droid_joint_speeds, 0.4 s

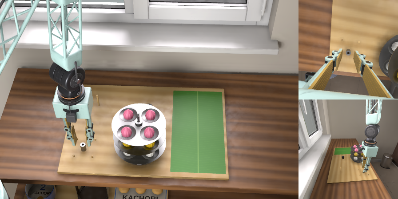R joints 37 45 144 0 -9 -38, 400 -279 78, 0 0 -100, 1 -100 0, 42. Torso joints 228. Base. Camera -663 -647 1509, 66 7 -75, 8 -100 -2

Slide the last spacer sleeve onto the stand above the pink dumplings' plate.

[0.01, 0.13, -0.01, 0.00, -0.12, 0.00, 0.76, 0.000, 0.000, 0.000, 0.000]
